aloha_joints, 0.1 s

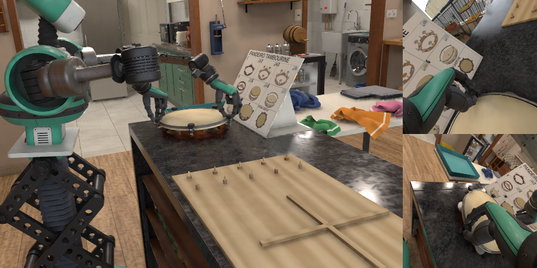R joints 104 27 -101 127 55 -61 68, 358 82 67, 4 2 -100, 72 69 4, 16, tips 15 31 124, 23 61 125, 6 64 125, -10 43 56, -22 42 51. L joints 94 26 -92 78 71 -52 31, 627 18 66, 3 -1 -100, -88 47 -3, 17, tips 16 -32 124, 24 -63 125, 7 -64 125, -10 -40 63, -21 -39 57. Torso joints 280. Base. Camera 258 -1365 444, 18 94 -30, 98 -20 -6
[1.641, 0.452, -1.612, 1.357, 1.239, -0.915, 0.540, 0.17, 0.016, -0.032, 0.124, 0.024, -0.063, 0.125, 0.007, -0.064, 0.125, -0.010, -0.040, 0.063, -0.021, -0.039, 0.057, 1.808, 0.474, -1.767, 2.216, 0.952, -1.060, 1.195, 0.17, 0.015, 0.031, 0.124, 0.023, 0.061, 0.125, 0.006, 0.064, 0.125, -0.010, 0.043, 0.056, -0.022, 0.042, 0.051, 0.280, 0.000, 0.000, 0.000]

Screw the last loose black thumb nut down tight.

[1.582, 0.450, -1.512, 1.224, 1.566, -0.891, -0.102, 0.02, 0.016, -0.043, 0.120, 0.023, -0.055, 0.123, 0.006, -0.059, 0.123, -0.010, -0.040, 0.061, -0.020, -0.041, 0.055, 1.812, 0.475, -1.764, 2.217, 0.956, -1.063, 1.193, 0.01, 0.016, 0.045, 0.120, 0.023, 0.055, 0.123, 0.006, 0.056, 0.122, -0.010, 0.042, 0.056, -0.022, 0.042, 0.051, 0.279, 0.000, 0.000, 0.000]
